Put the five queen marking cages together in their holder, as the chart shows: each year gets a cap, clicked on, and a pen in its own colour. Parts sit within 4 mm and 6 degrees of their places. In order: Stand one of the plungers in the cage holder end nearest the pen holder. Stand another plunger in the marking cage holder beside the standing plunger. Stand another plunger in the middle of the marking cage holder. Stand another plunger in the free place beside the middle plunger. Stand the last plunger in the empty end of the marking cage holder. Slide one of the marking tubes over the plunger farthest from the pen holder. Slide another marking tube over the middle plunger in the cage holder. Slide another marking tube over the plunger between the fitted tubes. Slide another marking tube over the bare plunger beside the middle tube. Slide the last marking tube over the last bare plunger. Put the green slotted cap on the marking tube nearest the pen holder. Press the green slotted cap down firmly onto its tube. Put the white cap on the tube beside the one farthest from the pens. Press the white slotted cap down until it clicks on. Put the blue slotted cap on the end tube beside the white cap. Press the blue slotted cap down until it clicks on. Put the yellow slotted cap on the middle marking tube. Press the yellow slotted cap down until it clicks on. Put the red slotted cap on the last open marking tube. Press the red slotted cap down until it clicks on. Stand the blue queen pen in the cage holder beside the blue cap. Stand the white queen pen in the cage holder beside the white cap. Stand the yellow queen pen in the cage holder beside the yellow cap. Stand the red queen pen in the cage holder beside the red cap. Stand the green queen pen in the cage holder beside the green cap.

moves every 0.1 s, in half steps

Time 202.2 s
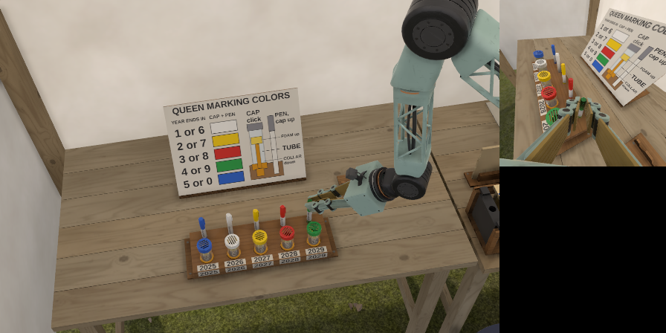C550 R523849508433568529540500592013e575673485

R500510500
R502508500
hold
hold
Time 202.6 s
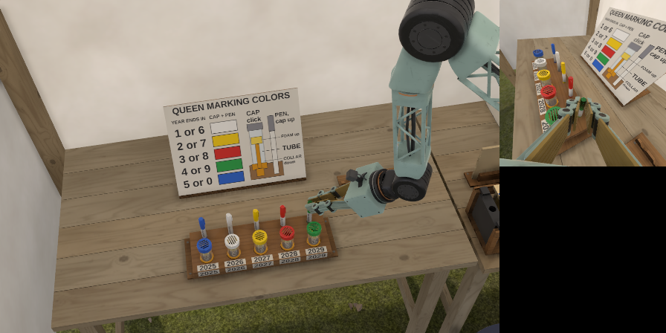C550 R523850508433568529540500592013e574674486

R500502500
hold
R500502500500500500510
hold
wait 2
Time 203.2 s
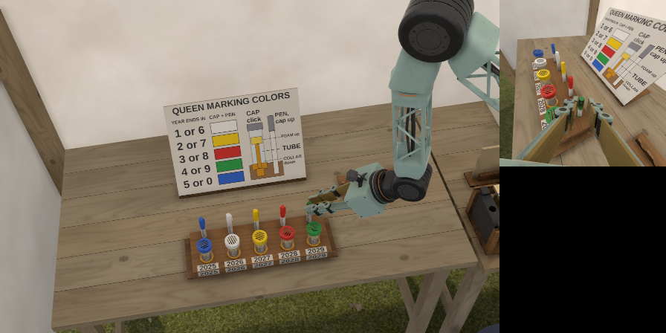C550 R523850508433568529540500592024e574675486

R504492497500500500505
R509480496
R519456492
R526430489
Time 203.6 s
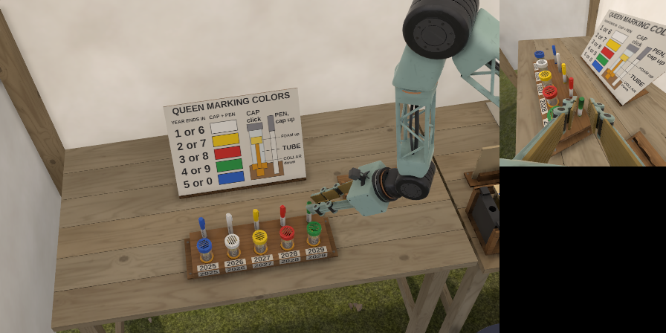C550 R525846507433568529540500592029e577671485

R534408485500500498540
R538398484500500498540
R538404484500500500540
R534418485500500500529
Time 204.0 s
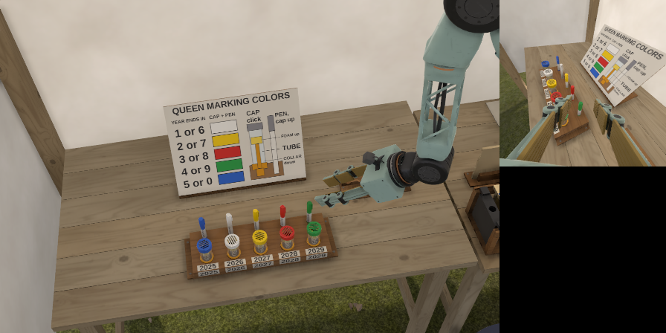C550 R532829504433568529540500592059e591651478

R524440489
R517466493
R507486496
hold
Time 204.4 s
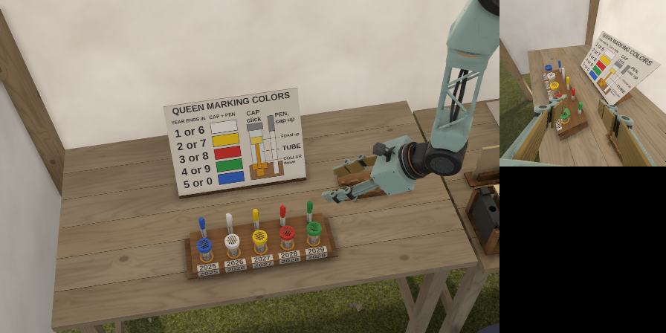C550 R537818502433568529540500592081e599642474

hold
hold
hold
R502500500
hold
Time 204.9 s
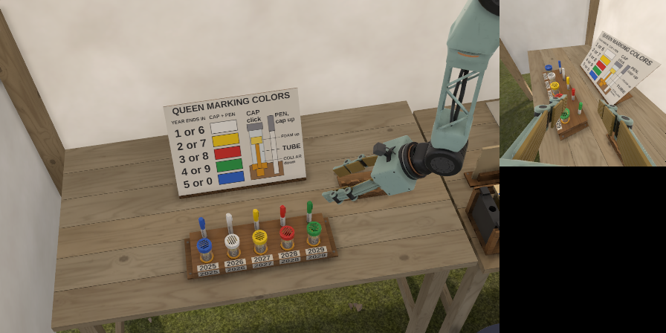C550 R537818502433568529540500592081e599642474

hold
hold
hold
hold
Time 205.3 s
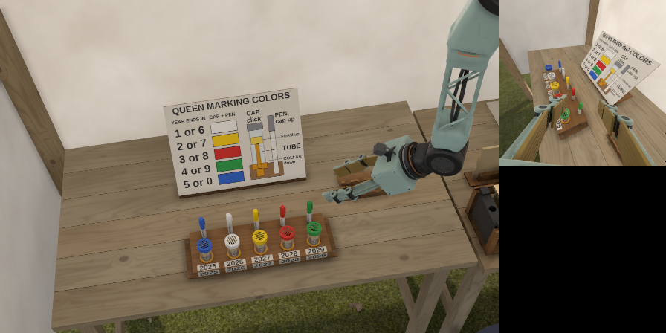C550 R537818502433568529540500592081e599642475

hold
hold
hold
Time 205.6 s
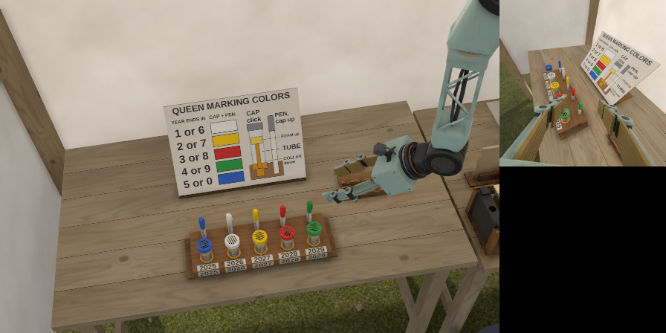C550 R537818502433568529540500592081e599642475

hold
hold
hold
hold
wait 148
done
